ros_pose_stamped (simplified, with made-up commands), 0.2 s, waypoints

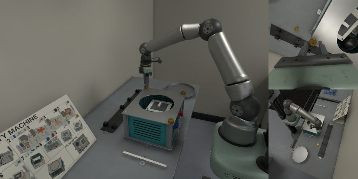R 574 -148 210, 0 0 -100, -58 82 0, 38. Base. Camera 181 789 671, 41 -80 -44, -90 -44 -5
pose: {position: {x: 0.5741, y: -0.1481, z: 0.2098}, orientation: {x: -0.303, y: 0.953, z: -0.001, w: 0.000}}
gripper: {position: 0.0382}
base: {forward: 0.0000, left: 0.0000, turn_left: 0.000}

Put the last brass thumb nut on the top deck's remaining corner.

pose: {position: {x: 0.5759, y: -0.1522, z: 0.2168}, orientation: {x: -0.315, y: 0.949, z: -0.001, w: 0.000}}
gripper: {position: 0.0432}
base: {forward: 0.0000, left: 0.0001, turn_left: 0.000}
